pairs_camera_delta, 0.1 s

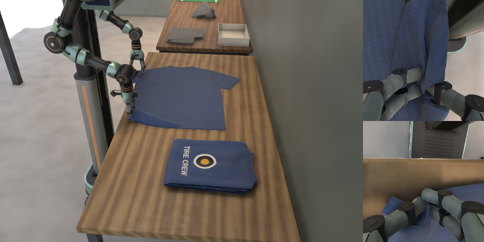R -256 -47 1600, 1 70 71, 1 -71 70, 0, tips 0 -5 142, 12 6 144, -12 7 144. L -270 -294 1947, -2 90 43, -98 -11 19, 0, tips 0 9 143, 12 -8 145, -12 -7 144. Base. Camera 924, 0 -82 -58

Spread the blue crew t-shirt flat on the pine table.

R: position x=+1 y=-4 z=-3 thumb thumb_x=+0 thumb_y=+22 thumb_z=-14 index index_x=+0 index_y=-19 index_z=-10 middle middle_x=+0 middle_y=-19 middle_z=-9 | L: position x=+2 y=-5 z=-3 rotation rx=+0.1 ry=+0.0 rz=+0.0 thumb thumb_x=+0 thumb_y=-23 thumb_z=-14 index index_x=+0 index_y=+18 index_z=-9 middle middle_x=+0 middle_y=+19 middle_z=-9 | base forward=+0 left=+0 turn_left=+0.0
